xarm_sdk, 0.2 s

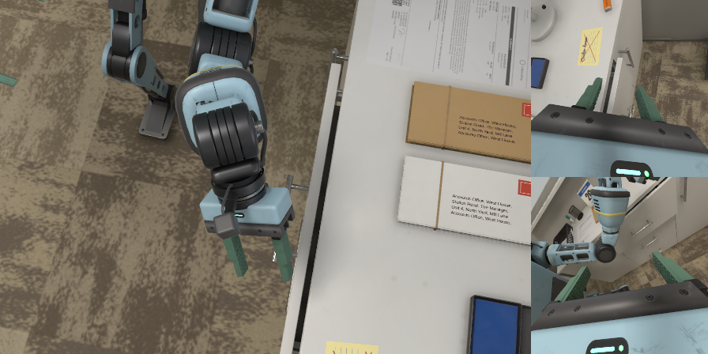R 433 -22 225, -7 84 -54, 90 -19 -40, 110. L 651 353 90, 56 33 -76, 0 -92 -40, 59. Camera 841 394 945, -35 -7 -93, -19 98 0
right.set_servo_cartesian([432.9, -21.6, 225.1, -143.6, -47.5, 49.6])
right.set_gripper_position(850)
left.set_servo_cartesian([651.2, 352.6, 90.4, -152.3, -31.2, -15.3])
left.set_gripper_position(459)

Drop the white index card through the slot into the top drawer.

right.set_servo_cartesian([432.9, -21.6, 225.2, -143.6, -47.5, 49.6])
left.set_servo_cartesian([651.7, 351.1, 91.9, -152.3, -31.2, -15.3])
